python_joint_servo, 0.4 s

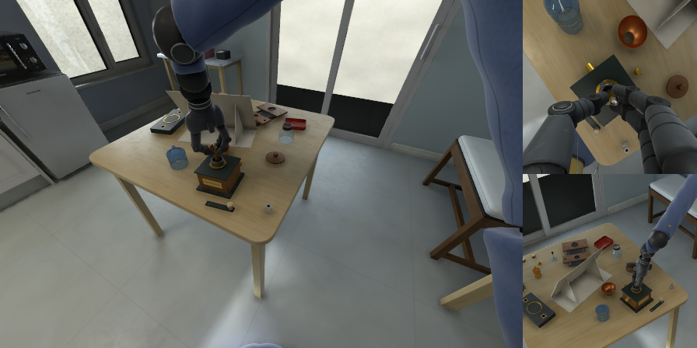R joints 132 3 -119 108 -55 19 -106, 694 145 161, 24 1 -97, 48 -87 11, 2, tips 0 -13 176, 15 12 178, -15 11 178. Torso joints 453. Base. Camera 139 -4 554, 74 -2 -68, -3 -100 0
arm.servo_j([2.308, 0.051, -2.081, 1.889, -0.964, 0.328, -1.851])
arm.gripper.move(0.002)
arm.move_thumb(0.000, -0.013, 0.176)
arm.move_index(0.015, 0.012, 0.178)
arm.move_middle(-0.015, 0.011, 0.178)
torso.move(0.453)
base.move(0.000, 0.000, 0.000)

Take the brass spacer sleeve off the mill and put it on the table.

arm.servo_j([2.332, 0.057, -2.073, 1.883, -0.970, 0.356, -1.858])
arm.gripper.move(0.000)
arm.move_thumb(0.000, -0.005, 0.174)
arm.move_index(0.015, 0.007, 0.176)
arm.move_middle(-0.015, 0.006, 0.176)
torso.move(0.454)
